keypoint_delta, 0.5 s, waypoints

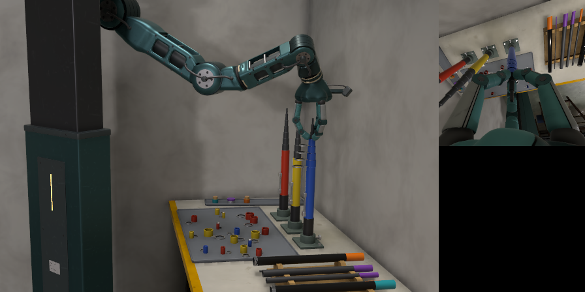R 261 231 1526, 2 100 0, -58 1 -81, 8, tips 0 -11 153, 10 6 151, -12 7 151. Base. Camera 548, 0 17 99, 100 -1 0

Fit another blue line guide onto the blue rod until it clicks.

R502465500490500494499500507t500501499i499499500m502499499 B500500500
